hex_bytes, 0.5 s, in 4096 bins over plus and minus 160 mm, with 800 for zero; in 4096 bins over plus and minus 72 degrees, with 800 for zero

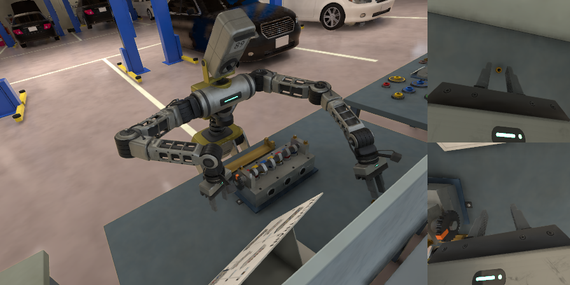R -66 638 542, 0 100 0, -66 0 -75, 50. L 501 703 577, 25 87 -43, -87 0 -50, 31. Base. Camera 758, -8 57 82, 99 14 0

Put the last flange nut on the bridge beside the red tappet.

8008008008008008008C875B84091E7EE80B811B77800800800
